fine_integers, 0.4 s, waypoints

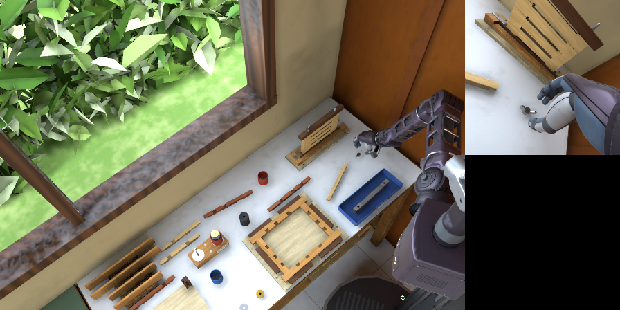R 286 -525 876, 0 0 -100, 86 -50 0, 34, tips 13 16 105, 20 63 105, 5 62 105, -8 34 55, -18 32 50. Base. Camera 287 491 2397, 28 -46 -85, -92 -37 -10
28553,-52509,87598,-27203,-15613,14,3374,1283,1612,10452,1971,6274,10490,513,6217,10534,-813,3356,5512,-1755,3232,5008,0,0,0

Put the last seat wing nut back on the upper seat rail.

29316,-52467,83332,-26896,-16184,-15,3358,1296,1619,10453,1973,6257,10488,463,6186,10522,-815,3357,5516,-1815,3240,4943,1,5,-1
